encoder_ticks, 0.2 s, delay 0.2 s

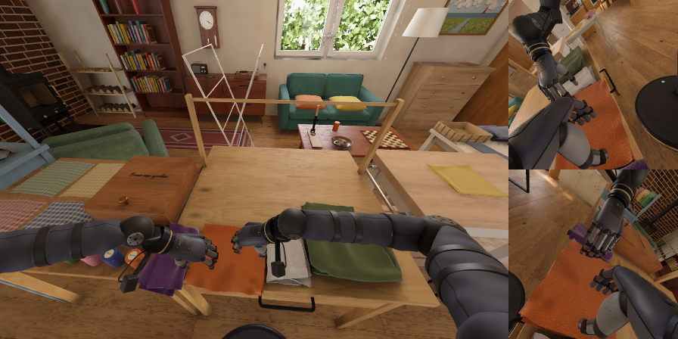R joints 60 36 -88 121 54 -52 11, 369 14 872, 0 2 -100, 24 97 2, 58, tips 15 10 124, 21 83 125, 4 83 125, -12 84 122, -27 86 109. L joints 78 70 -110 129 89 -35 -38, 330 170 872, 0 -2 -100, -6 100 -2, 58, tips 15 -11 124, 21 -83 126, 4 -83 126, -12 -83 122, -28 -86 109. Torso joints 719. Base. Head 0 41. Camera 134 0 1438, 75 0 -66, 0 -100 0
2734,2453,1045,3422,2666,1461,2177,58,15,10,124,21,83,125,4,83,125,-12,84,122,-27,86,109,2931,2842,800,3513,3064,1646,1621,58,15,-11,124,21,-83,126,4,-83,126,-12,-83,122,-28,-86,109,719,0,0,2048,2048,2519

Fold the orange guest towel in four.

2783,2420,1036,3275,2825,1521,2002,58,15,10,125,21,83,125,4,83,125,-12,84,121,-27,86,109,2919,2813,800,3498,3071,1651,1600,57,16,-11,124,21,-83,126,4,-83,126,-12,-83,122,-28,-86,109,718,0,0,2048,2048,2519
